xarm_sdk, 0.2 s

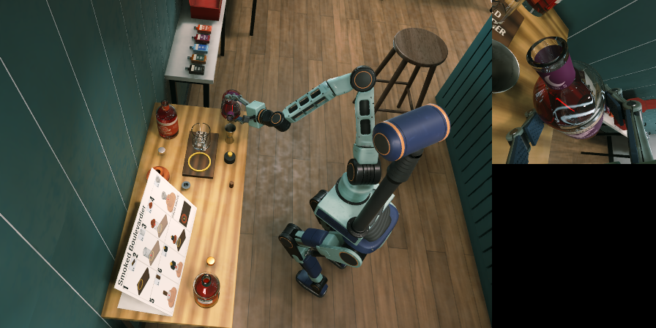R 654 85 948, 91 1 -42, 41 -15 90, 87. Base. Camera -99 1011 2330, 31 -45 -84, -75 -65 7
arm.set_servo_cartesian([654.2, 85.4, 947.8, 114.8, -7.9, 87.1])
arm.set_gripper_position(538)
base.move(0.0, 0.0, 0.0)

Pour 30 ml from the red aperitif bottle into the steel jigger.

arm.set_servo_cartesian([652.9, 84.8, 951.8, 114.4, -7.7, 87.1])
arm.set_gripper_position(478)
base.move(-0.1, 0.0, 0.0)
